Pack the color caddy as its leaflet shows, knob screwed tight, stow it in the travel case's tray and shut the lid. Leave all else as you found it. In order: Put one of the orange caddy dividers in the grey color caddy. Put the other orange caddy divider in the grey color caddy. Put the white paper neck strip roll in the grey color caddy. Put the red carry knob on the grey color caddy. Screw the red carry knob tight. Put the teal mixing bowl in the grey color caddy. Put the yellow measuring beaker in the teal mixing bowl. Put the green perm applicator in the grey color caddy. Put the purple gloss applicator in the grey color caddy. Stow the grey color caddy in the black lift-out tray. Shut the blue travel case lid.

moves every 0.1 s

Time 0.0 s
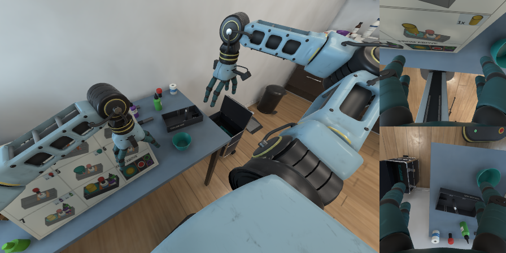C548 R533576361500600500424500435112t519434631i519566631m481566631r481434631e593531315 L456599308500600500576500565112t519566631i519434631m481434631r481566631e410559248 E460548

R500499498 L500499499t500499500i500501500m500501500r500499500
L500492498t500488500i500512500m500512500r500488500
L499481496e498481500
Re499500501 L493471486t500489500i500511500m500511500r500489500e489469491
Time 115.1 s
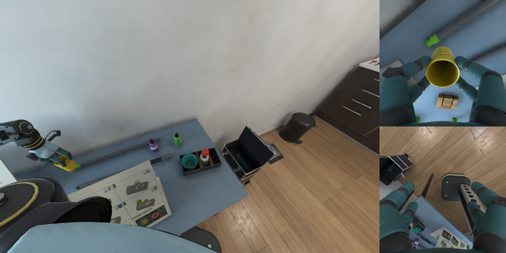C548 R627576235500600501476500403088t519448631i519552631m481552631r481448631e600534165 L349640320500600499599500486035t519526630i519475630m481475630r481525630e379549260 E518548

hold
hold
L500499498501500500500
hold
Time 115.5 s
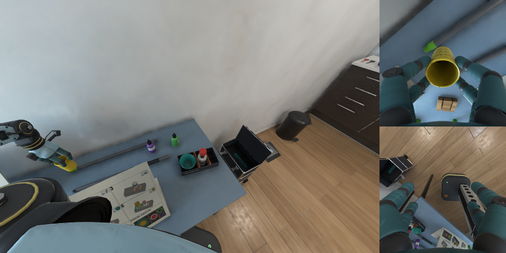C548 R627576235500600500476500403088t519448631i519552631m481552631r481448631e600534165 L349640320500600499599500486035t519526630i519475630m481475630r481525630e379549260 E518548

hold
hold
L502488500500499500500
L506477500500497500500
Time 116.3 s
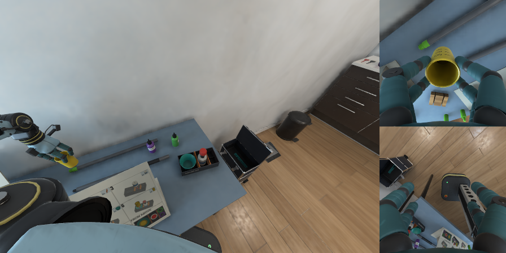C548 R627576235500600500476500403088t519448631i519552631m481552631r481448631e600534165 L358630321500600500600500492035t519526630i519475630m481475630r481525630e379545254 E518548

L572491505500494500500e501494492
L574494505500494499500e500499497
L574496504500495499500
L575495504500495499500
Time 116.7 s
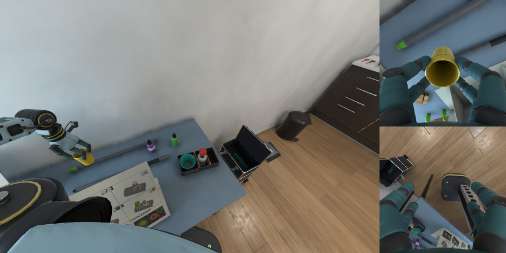C548 R627576235500600500476500403088t519448631i519552631m481552631r481448631e600534165 L380628323499600500600501499035t519526630i519475630m481475630r481525630e379544252 E518548

L575496504500495499500
L575495504499495499500
L575495505499495499500
L574495505500495499500
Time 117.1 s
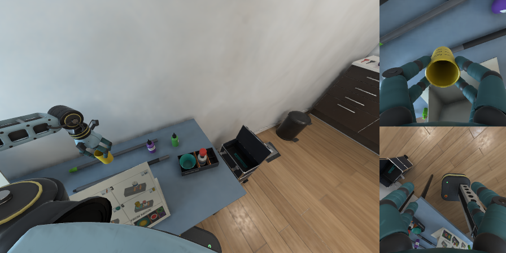C548 R627577235500600500476500403088t519448631i519552631m481552631r481448631e600534165 L404626324499600500600501504035t519526630i519475630m481475630r481525630e379545257 E518548

L574496505500494499500
L574496504500494499500
L574495504500495499500
L574495504500495499500
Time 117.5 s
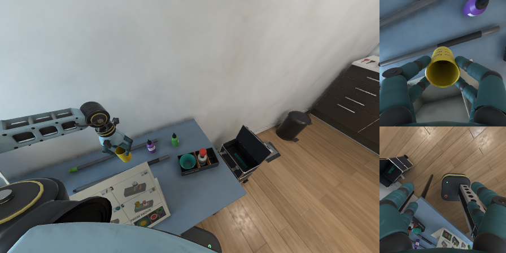C548 R627577235500600500476500403088t519448631i519552631m481552631r481448631e600534165 L424625326499600500600501510035t519526630i519475630m481475630r481525630e381549270 E518548

L573495504500495499500
L573495504500495499500
L573495504500495499500
L574495504500495499500e537523556
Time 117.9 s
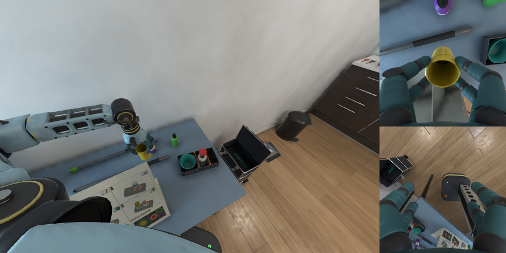C548 R627577235500600500476500403088t519448631i519552631m481552631r481448631e600534164 L450624328500600500599501516035t519526630i519475630m481475630r481525630e387557286 E518548

L574495504501495500500
L573495505501495500500
L573495504501495500500
L572495504500495499500
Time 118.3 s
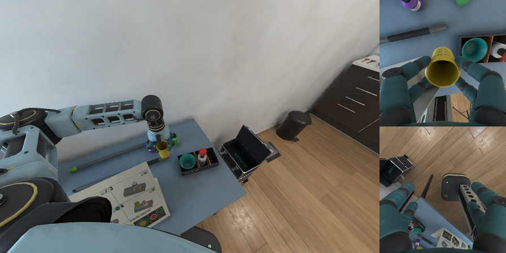C548 R627576235500600500476500403088t519448631i519552631m481552631r481448631e600534164 L471622329499600500598501521035t519526630i519475630m481475630r481525630e402563304 E518548

L571495503500495499500
L566496503501495499500
L551501502501496499500
L534507501
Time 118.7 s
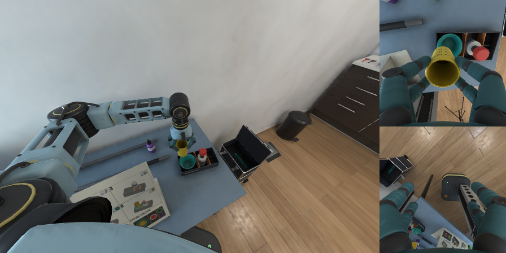C548 R627576235500600500476500403088t519448631i519552631m481552631r481448631e599534164 L494621331499600500596501526035t519526630i519475630m481475630r481525630e420567314 E518548

L517508500
hold
hold
L499501500
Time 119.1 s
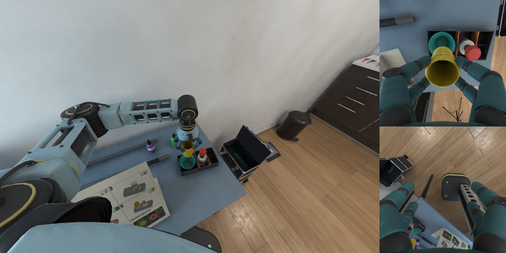C548 R627576235500600500476500403088t519448631i519552631m481552631r481448631e599534164 L499623331500600500596500527035t519526630i519475630m481475630r481525630e424568316 E518548

hold
hold
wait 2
L498499499
L497499499
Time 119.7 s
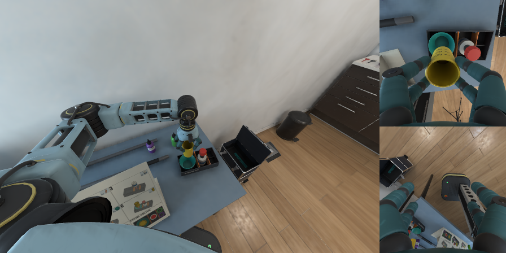C548 R627576235500600500476500403088t519448631i519552631m481552631r481448631e599534164 L499623331500600500596500527035t519526630i519475630m481475630r481525630e424569316 E518548

hold
hold
hold
L499510499
L499521499
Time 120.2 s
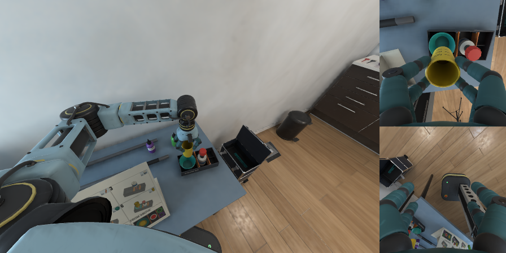C548 R627576235500600500476500403088t519448631i519552631m481552631r481448631e599534164 L499623331500600500596500527035t519526630i519475630m481475630r481525630e424569316 E518548

L499532498
L499537498
L499540498
L499540498
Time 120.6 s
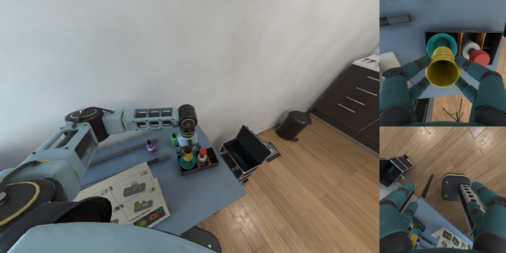C548 R627576235500600500476500403088t519448631i519552631m481552631r481448631e599534164 L499634331500600500596500527035t519526630i519475630m481475630r481525630e424573315 E518548

L499541499
L499541499
L499537499e505511497
L499533498
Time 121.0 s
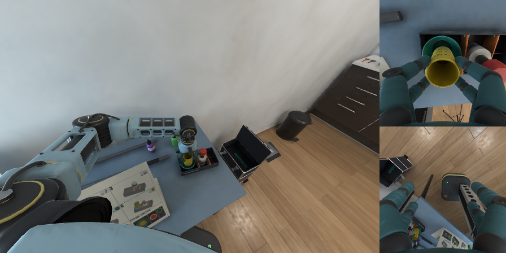C548 R627576235500600500476500403088t519448631i519552631m481552631r481448631e599534164 L499647331500600500596501527035t519526630i519475630m481475630r481525630e426578313 E518548

L499526498
L499520499
L498512500
L499506499
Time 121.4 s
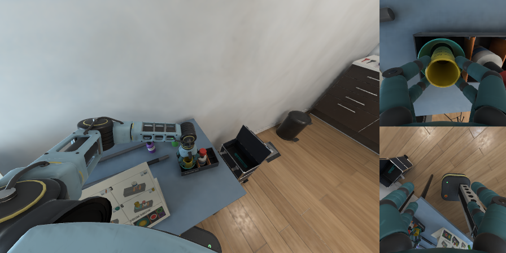C548 R627576235500600500476500403088t519448631i519552631m481552631r481448631e599534164 L499655331500600500596500527035t519526630i519475630m481475630r481525630e427580313 E518548

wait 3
Lt500494499i501510497m501510497r501490497
Lt500498499i500504499m500503499r500496499
Lt500501500i500499500m500499500r500501500
Lt500503500i500497500m500497500r500503500
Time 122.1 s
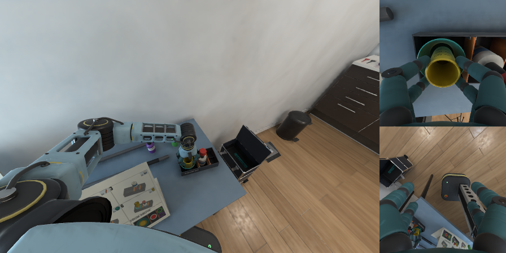C548 R627577235500600500476500403088t519448631i519552631m481552631r481448631e599534164 L499655331500600500596500527038t519527630i519473630m481473630r481526630e427580313 E518548

Lt500505500i500495500m500495500r500505500
Li500496500m500496500
L499500500
Li500497500m500497500r500503500
L499498500t500502501i500497501m500497501r500503501
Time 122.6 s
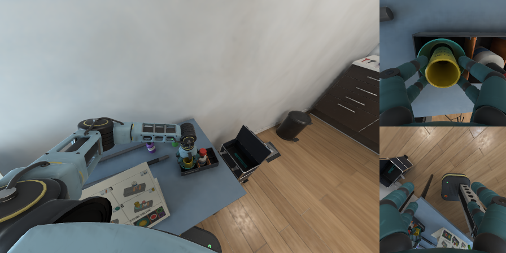C548 R627576235500600500476500403088t519448631i519552631m481552631r481448631e599534164 L499656331500600500596500527046t519531630i519469630m481469630r481531630e427580313 E518548

L499488499t500502501r500503501
L499476500500502500500t500502501
L496462504500509500500i500499500m500499500
L493454511500518500500
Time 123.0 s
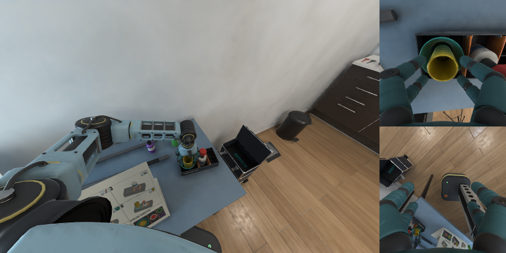C548 R627576235500600500476500403088t519448631i519552631m481552631r481448631e599534164 L499650331500600500597500525051t519534631i519467631m481467631r481533631e426578313 E518548

L485460523500528500500
L479472536500536500500
L473484546499540500500
L470490551500541500500
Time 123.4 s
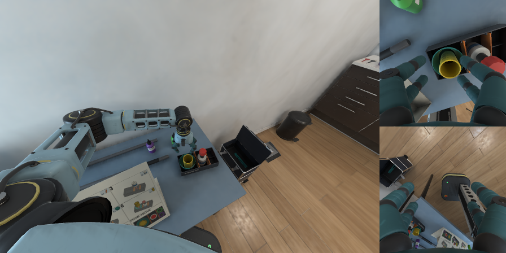C548 R627576235500600500476500403088t519448631i519552631m481552631r481448631e599534164 L494639340500600500600500491051t519534631i519466631m481466631r481534631e422572314 E518548

L469492553500541500500
L469493553501541500500
L470493551501541500500
L472494547501538500500
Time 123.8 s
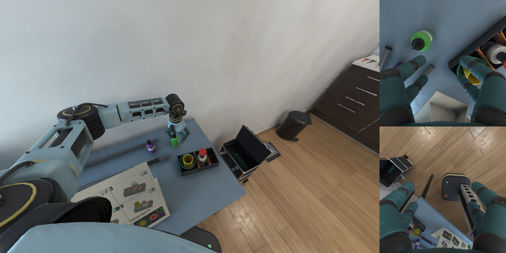C548 R627576235500600500476500403088t519448631i519552631m481552631r481448631e599534164 L484637357500600499586500449051t519534631i519466631m481466631r481534631e422569315 E518548

L477500537501530500500
L484507525501521500500
L491508513
hold
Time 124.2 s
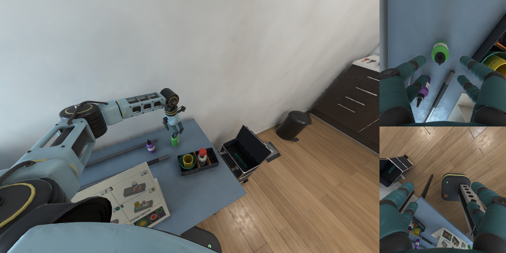C548 R627576235500600500476500403088t519448631i519552631m481552631r481448631e599534164 L478638367500600499568499427051t519534631i519466631m481466631r481534631e424568315 E518548

hold
hold
L499500499
hold
L499501499t500496500i500504500m500504500r500496500
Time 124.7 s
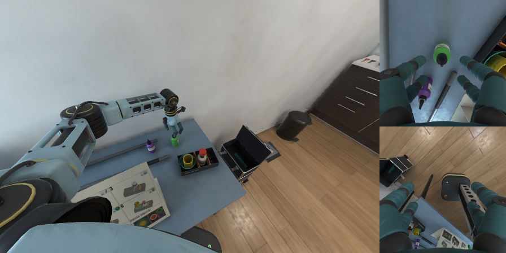C548 R627576235500600500476500403088t519448631i519552631m481552631r481448631e599534164 L478639367500600500568500426051t519534631i519466631m481466631r481534631e424569315 E518548

L497507499i500506499m500506499r500494499
L496515498i500503500m500503500r500497500
L496524498t500495499i500508499m500508499r500492499
L497530499t500499500i500500501m500500501r500501500
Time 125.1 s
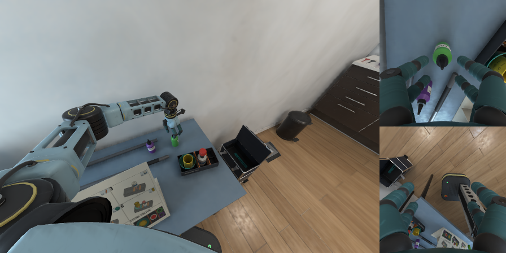C548 R627576235500600500476500403088t519448631i519552631m481552631r481448631e599534164 L477644367500600500568500426040t519529631i519472631m481472631r481528631e424570315 E518548

L498533499500500500500t500501500i500499500r500501500
L499534499
L499532499t500501500m500498500
L499527499
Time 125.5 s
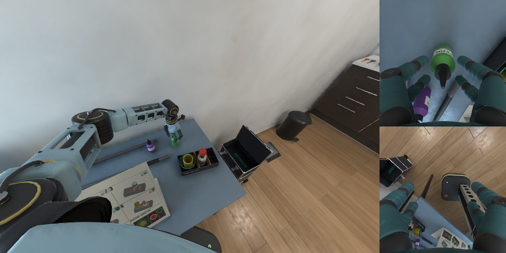C548 R627576235500600500476500403088t519448631i519552631m481552631r481448631e599534164 L477655367500600499568500426044t519530631i519470631m481470631r481530631e427574315 E518548

L499518499
hold
hold
Lt500494500i500506500m500506500r500495500
